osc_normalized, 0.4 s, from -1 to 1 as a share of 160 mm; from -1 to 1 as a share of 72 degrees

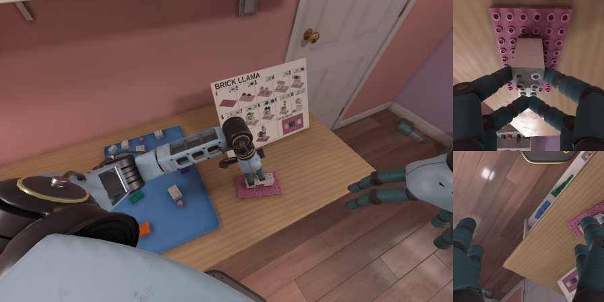R 359 -160 320, 0 0 -100, 0 100 0, 112, tips 19 -66 131, 19 66 131, -19 66 131, -19 -66 131. L 466 111 74, 17 -29 -94, 81 58 -4, 24, tips 18 20 129, 19 -21 130, -19 -5 126, -19 5 126. Base. Camera 116 36 642, 54 30 -79, 48 -88 0

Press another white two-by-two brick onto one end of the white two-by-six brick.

[0.007, -0.001, -0.002, 0.000, 0.000, 0.000, -1.00, 0.000, 0.000, 0.000, 0.000, 0.000, 0.000, 0.000, 0.000, 0.000, 0.000, 0.000, 0.000, -0.004, 0.012, 0.056, 0.005, 0.000, 0.002, 0.75, 0.000, 0.163, 0.071, 0.000, -0.250, 0.138, 0.000, -0.145, 0.093, 0.000, 0.144, 0.094, 0.000, 0.000, 0.000]
